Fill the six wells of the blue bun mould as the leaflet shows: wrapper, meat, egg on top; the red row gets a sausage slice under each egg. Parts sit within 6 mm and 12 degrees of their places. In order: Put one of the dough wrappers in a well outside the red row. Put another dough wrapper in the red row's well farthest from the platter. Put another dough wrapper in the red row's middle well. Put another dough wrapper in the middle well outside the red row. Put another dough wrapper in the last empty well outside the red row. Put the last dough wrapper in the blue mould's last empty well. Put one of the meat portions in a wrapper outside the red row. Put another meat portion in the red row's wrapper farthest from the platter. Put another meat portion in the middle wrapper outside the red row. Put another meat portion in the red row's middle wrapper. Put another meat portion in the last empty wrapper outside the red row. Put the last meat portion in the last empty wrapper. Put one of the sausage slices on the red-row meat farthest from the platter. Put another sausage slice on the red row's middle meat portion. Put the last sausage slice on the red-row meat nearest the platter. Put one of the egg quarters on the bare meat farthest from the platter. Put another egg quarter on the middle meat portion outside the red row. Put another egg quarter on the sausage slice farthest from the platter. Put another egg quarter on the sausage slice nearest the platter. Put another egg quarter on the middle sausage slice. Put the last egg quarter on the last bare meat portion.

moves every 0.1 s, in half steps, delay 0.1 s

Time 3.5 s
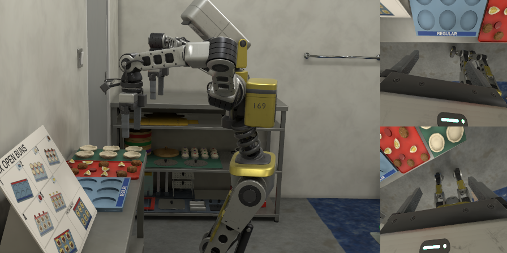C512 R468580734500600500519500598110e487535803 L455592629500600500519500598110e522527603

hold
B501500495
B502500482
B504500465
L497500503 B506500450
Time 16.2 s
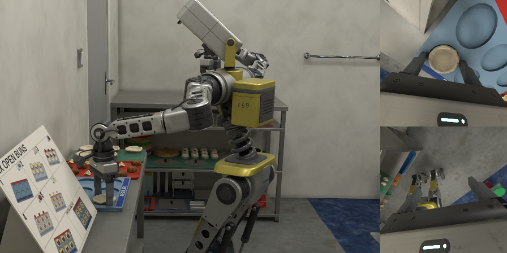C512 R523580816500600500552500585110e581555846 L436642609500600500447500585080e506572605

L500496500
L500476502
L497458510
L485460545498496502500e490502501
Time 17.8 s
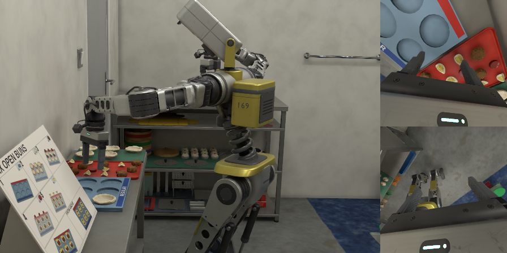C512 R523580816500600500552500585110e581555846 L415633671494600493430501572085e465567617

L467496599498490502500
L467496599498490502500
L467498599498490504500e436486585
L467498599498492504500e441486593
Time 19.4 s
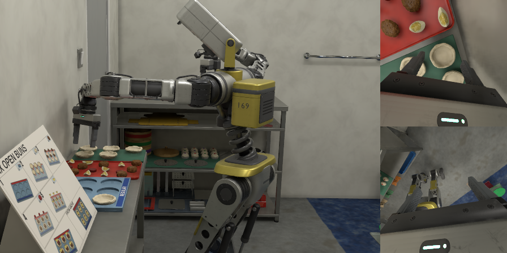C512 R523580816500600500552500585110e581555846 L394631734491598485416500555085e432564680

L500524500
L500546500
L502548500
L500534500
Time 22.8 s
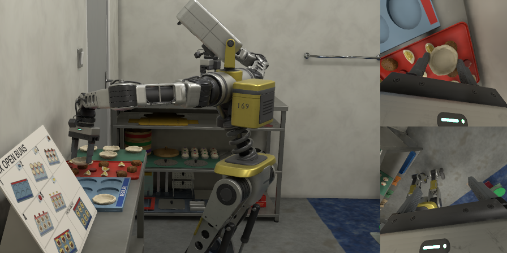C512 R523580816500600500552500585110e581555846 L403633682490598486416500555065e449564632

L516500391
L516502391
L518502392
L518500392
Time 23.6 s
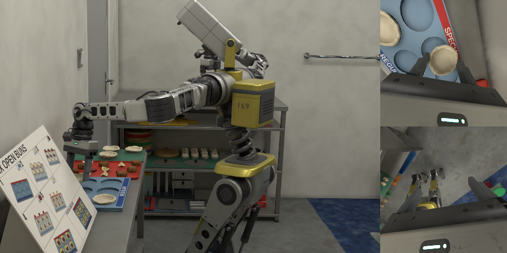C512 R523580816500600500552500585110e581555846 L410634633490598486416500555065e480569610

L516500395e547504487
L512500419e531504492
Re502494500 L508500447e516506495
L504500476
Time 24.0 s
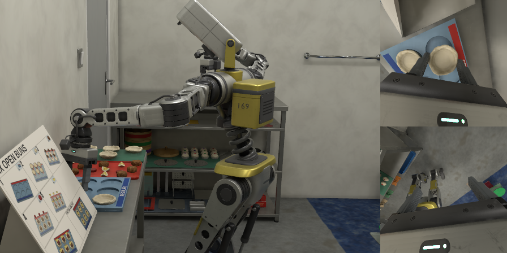C512 R523580816500600500552500585110e581555846 L414634611490599486416500555065e489571607

hold
L500500500
hold
L500502500
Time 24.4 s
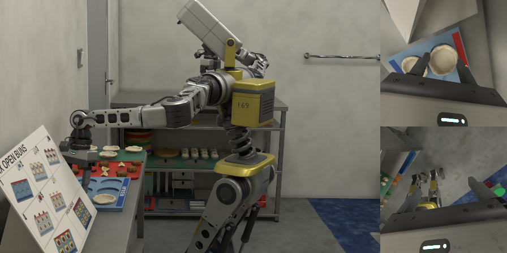C512 R523580816500600500552500585110e581555846 L414634608490598485416500555065e490571607

L500518500
L500532500
L500532500
L500524500
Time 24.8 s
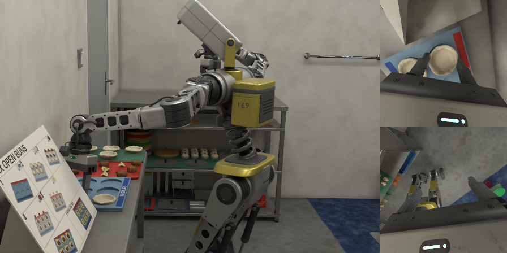C512 R523580816500600500552500585110e581555846 L414639608491598485416500555065e490571607

L500514500
L500506500500500500520
hold
hold
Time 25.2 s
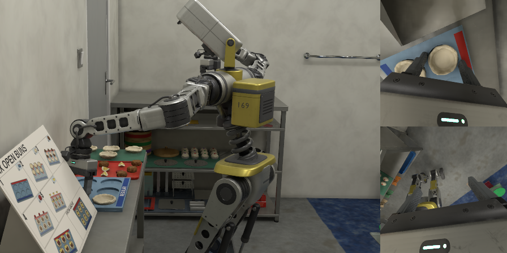C512 R523580816500600500552500585110e581555846 L414641608490598485416500554085e489571607

hold
L500496502
L500476504
L501456512
L502460550502500498500
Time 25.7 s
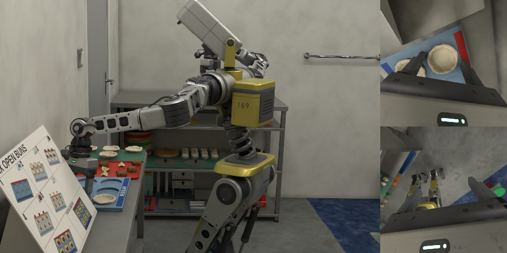C512 R523580816500600500552500585110e581555846 L414639609490598485416500555085e489571607

L503476590504500498500
L502490608504500498500e471502508
L504496610504500498500e465504511
L504498610504500498500
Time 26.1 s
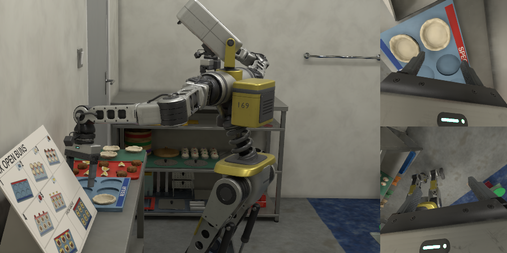C512 R523580816500600500552500585110e581555846 L415633625492599487416500554085e487570608

L504500612504500496500
L504500612504500496500
L504498610506500498500
L504498610506500498500
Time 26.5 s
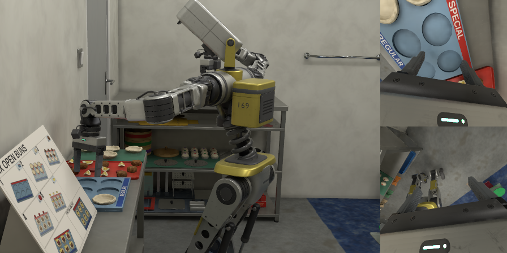C512 R523580816500600500552500585110e581555846 L415633650494599489416501554085e475568612

L504498610
L504498610504500498500
L504498610506500498500
L504498610506500498500
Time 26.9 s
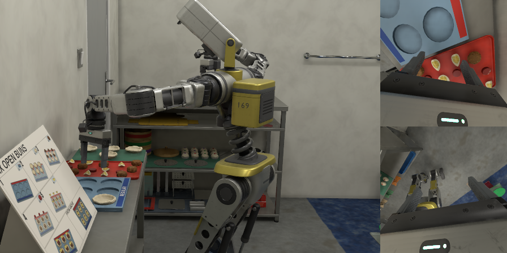C512 R523580816500600500552500585110e581555846 L416632674495600492416500554085e461566621

L504500610504500498500e435484571
L502500610504500498500e437482577
L502498610504502498500
L504498610506502498500
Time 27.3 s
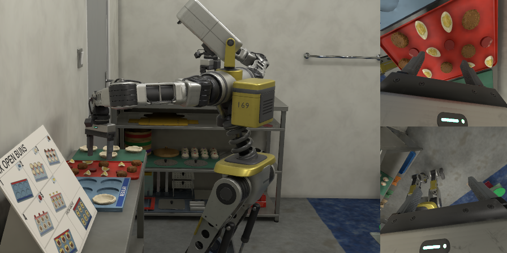C512 R523580816500600500552500585110e581555846 L417632698497600495416500554085e446563636

L504498610506500498500
L504498610504500498500
L504498606504500498500e470496588
L504500582e481492572
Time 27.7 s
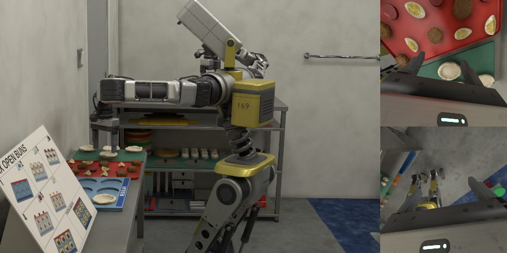C512 R523580816500600500552500585110e581555846 L418632723499600498416501555085e436562656

L502498554504500500500e491496543
L500498526e497502516
hold
hold
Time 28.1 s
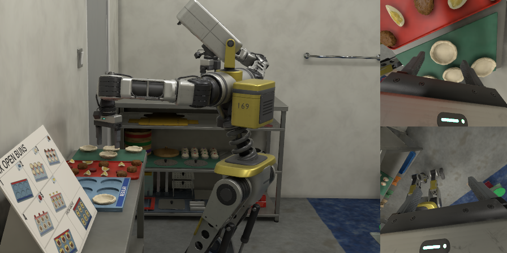C512 R523580816500600500552500585110e581555846 L419631736500600500416500555085e433562667

hold
L500524498
L500548498
L500548498
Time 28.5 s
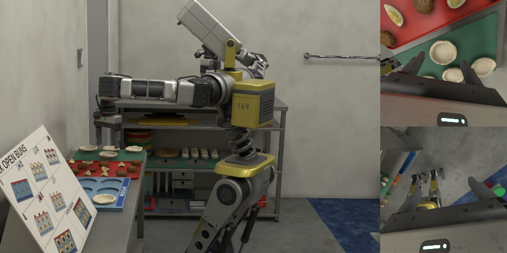C512 R523580816500600500552500585110e581555846 L419633736500600500416500555085e433563667

L500534500
L500518500
L500508500
hold
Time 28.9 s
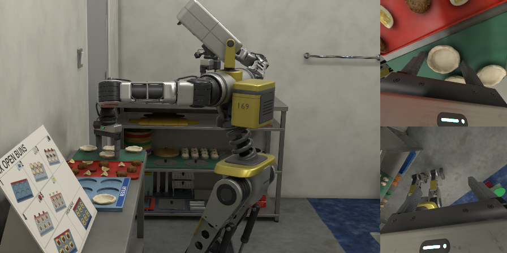C512 R523580816500600500552500585110e581555846 L419641736500600500416500555085e433566668

hold
L500500500500500500479
hold
hold
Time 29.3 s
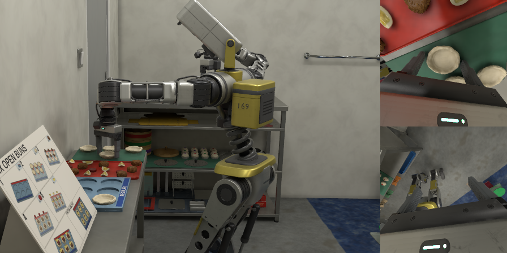C512 R523580816500600500552500585110e581555846 L419642736500600500416500555078e433567668

hold
hold
hold
hold
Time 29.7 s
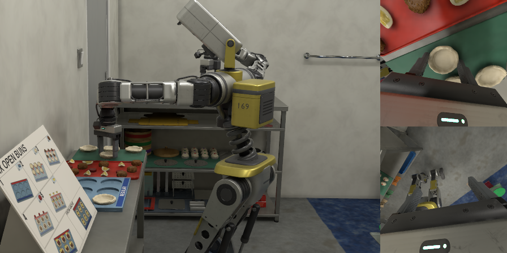C512 R523580816500600500552500585110e581555846 L419642736500600500416500555066e433567668

L500498500
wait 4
L500496500
L500474498
L499454488
L498460448
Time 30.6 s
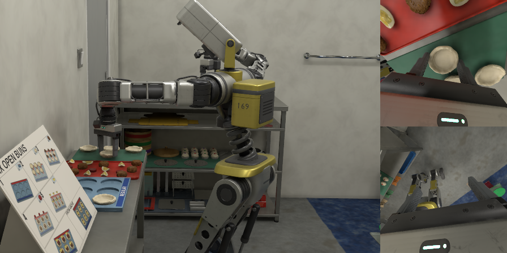C512 R523580816500600500552500585110e581555846 L418639736500600500416500555065e433566667

L497478408e522482418
L494492390e533492401
L494498390e541500403
L496502388498500500500
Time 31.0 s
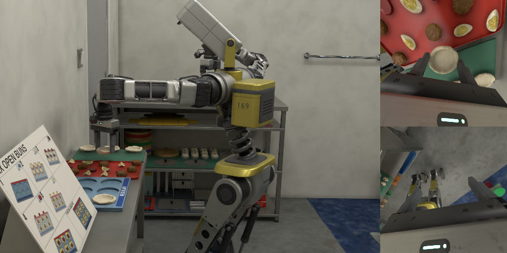C512 R523580816500600500552500585110e581555846 L418633719500600501416500555065e438563651

L496500388
L496500388
L494502388
L494502388
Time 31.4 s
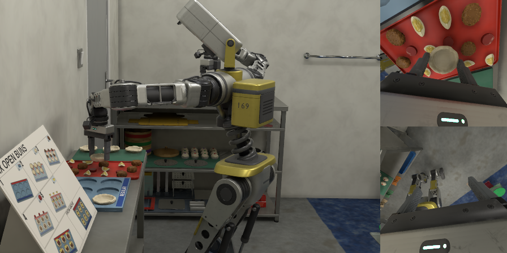C512 R523580816500600500552500585110e581555846 L417633694500600500416500555065e450564631

L494502388
L496502390
L496500390
L494500388
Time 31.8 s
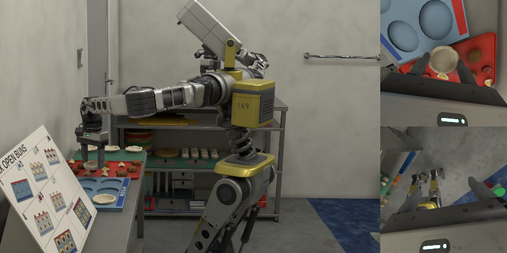C512 R523580816500600500552500585110e581555846 L415634669500600500416500555065e465567618

L494502388
L494502388e551510478
L494500394e541512483
L496500418
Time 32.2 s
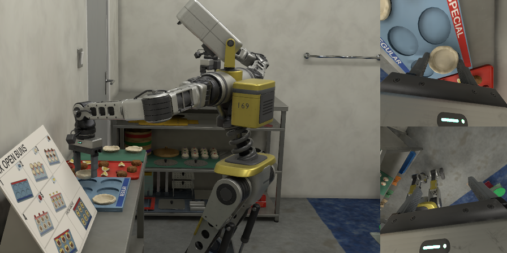C512 R523580816500600500552500585110e581555846 L414634644500600500416500555065e477569611

L498500444
L498500472
hold
hold
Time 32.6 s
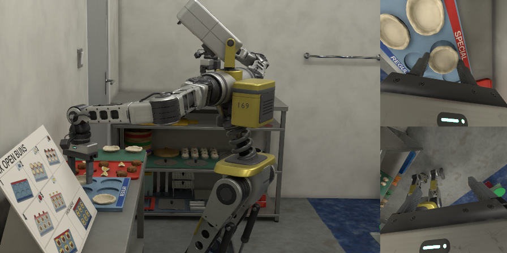C512 R523580816500600500552500585110e581555846 L414634631500600500416500555065e482569609

hold
L500518502
L502534502
L500534500
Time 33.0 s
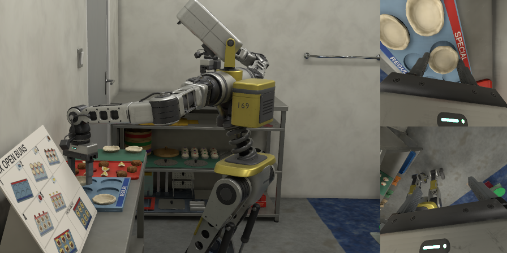C512 R523580816500600500552500585110e581555846 L414636631500600500416500555065e481569609

L500524500
L500514500
L500506500500500500520
hold
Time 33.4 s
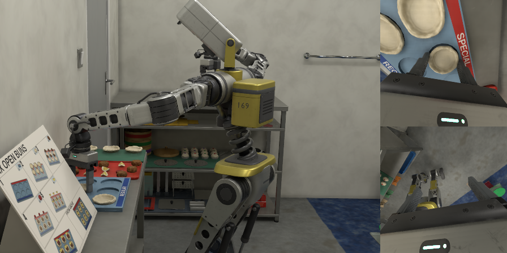C512 R523580816500600500552500585110e581555846 L414641631500600500416500555065e480569610

hold
hold
L500496500
L500476504
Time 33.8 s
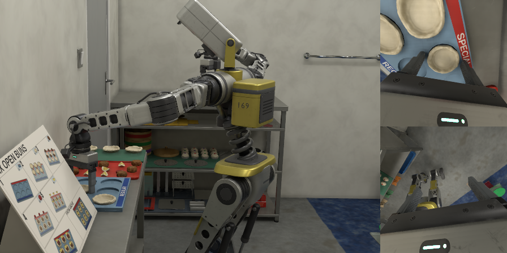C512 R523580816500600500552500585110e581555846 L414641631500600500416500555085e480569610

L501456514
L502460550500502500500
L502476588500504500500
L502490608500504500500
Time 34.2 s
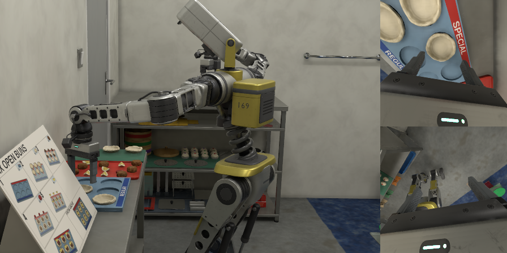C512 R523580816500600500552500585110e581555846 L414634639500600500417500555085e480569610

L504496610500504500500
L504498610502506498500
L504500610
L504500610500504500500
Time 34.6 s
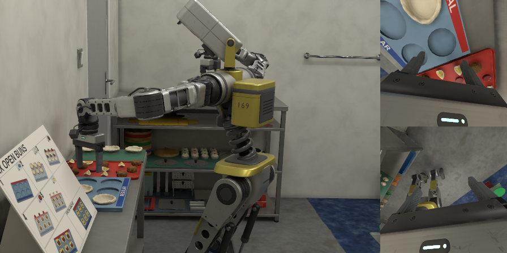C512 R523580816500600500552500585110e581555846 L415633663500600500419500558085e469567615

L504498610500504502500
Re502500500 L504496610502504500500e434486557
L504498610502506500500
L502498610
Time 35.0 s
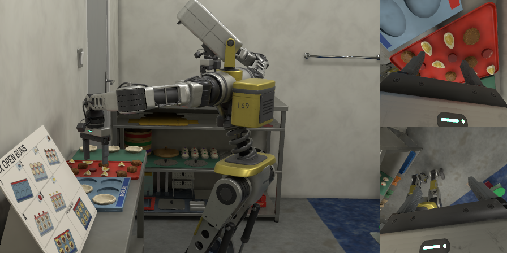C512 R523580816500600500552500585110e581555846 L416633688500600500421500561085e455565626

L504500610500504500500
L504498610500504500500
L504496610502506500500e452486590
L504498608e459490593
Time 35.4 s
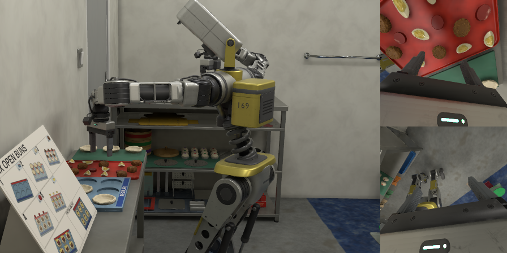C512 R523580816500600500552500585110e581555846 L417632712500600500423500563085e441563643

L502496608500504500500e465496599
L504500610500504500500e473502598
L504500610500506500500e481500602
L504498610
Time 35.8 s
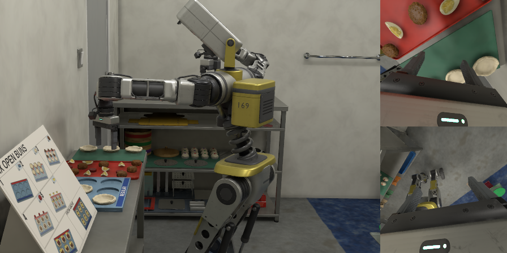C512 R523580816500600500552500585110e581555846 L417632736501600499425501566085e433562665

L504496604502504502500
L502498580502504502500
L500500552
L500500526
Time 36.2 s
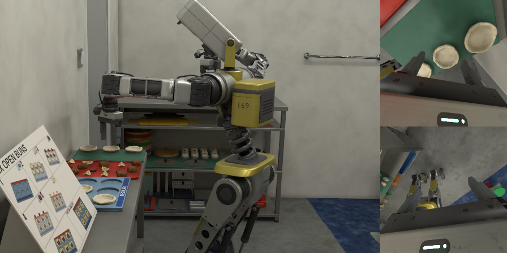C512 R523580816500600500552500585110e581555846 L418632756500600499427501568085e432563686

hold
hold
hold
hold
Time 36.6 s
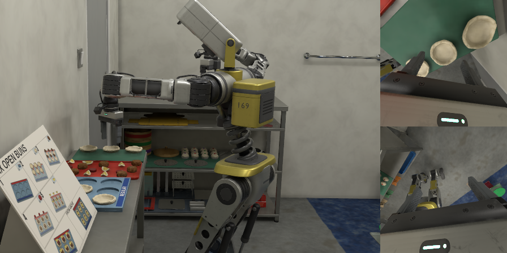C512 R523580816500600500552500585110e581555846 L418632758500600500427500568085e433563689

L500522500
L500546500
L500548500
L500532500
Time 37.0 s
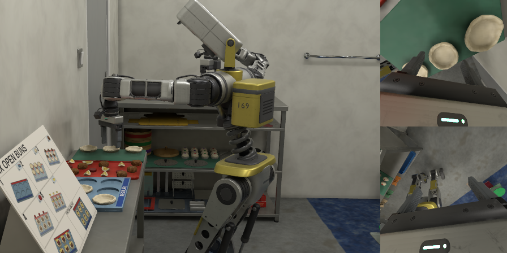C512 R523580816500600500552500585110e581555846 L418638758500600500427500568085e433566689

L500518500
L500508500
hold
hold
